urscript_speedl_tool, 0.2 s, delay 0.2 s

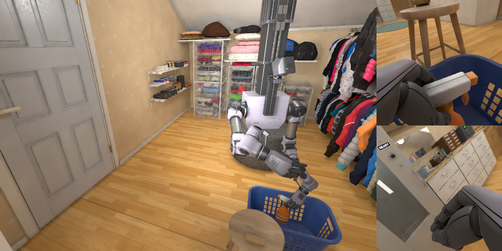R 447 452 613, 95 31 8, 9 0 -100, 0, tips 12 41 124, 21 51 125, 5 51 126, -11 51 122, -29 52 109. L 686 1062 997, -37 89 27, 60 1 80, 24, tips 15 -27 124, 22 -67 126, 5 -65 125, -12 -59 122, -31 -61 109. Base. Camera 1394, -1 40 92, 100 2 0

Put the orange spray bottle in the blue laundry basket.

speedl(in_tool([0.000, 0.000, 0.000, 0.00, 0.00, 0.00]), a=5) # right
rq_move(255) # right
set_thumb([0.000, 0.000, 0.000]) # right
set_index([0.000, 0.000, 0.000]) # right
set_middle([0.000, 0.000, 0.000]) # right
set_ring([0.000, 0.000, 0.000]) # right
set_little([0.000, 0.000, 0.000]) # right
speedl(in_tool([-0.075, -0.008, 0.151, 0.03, 0.03, 0.00]), a=5) # left
rq_move(231) # left
set_thumb([0.000, 0.000, 0.000]) # left
set_index([0.000, 0.000, 0.000]) # left
set_middle([0.000, 0.000, 0.000]) # left
set_ring([0.000, 0.000, 0.000]) # left
set_little([0.000, 0.000, 0.000]) # left
set_base([0.000, 0.000, 0.00])
